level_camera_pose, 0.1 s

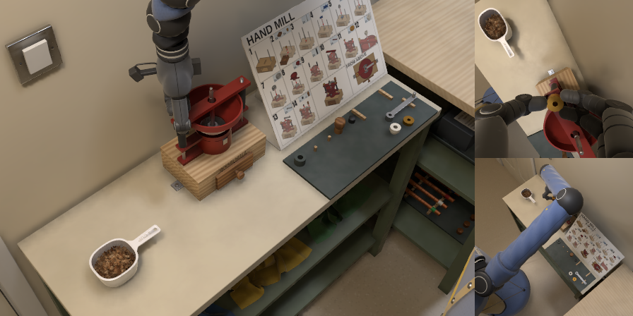R -117 878 820, 0 100 0, -18 0 98, 19, tips 0 -22 159, 15 19 161, -15 19 160. Base. Camera 1095, 0 78 63, 100 0 0
R471720455500600500482500598019t500500500i500500500m500500500 B500500500

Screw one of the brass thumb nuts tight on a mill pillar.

R471720455500600500489500599016t500503497i500497499m500498498
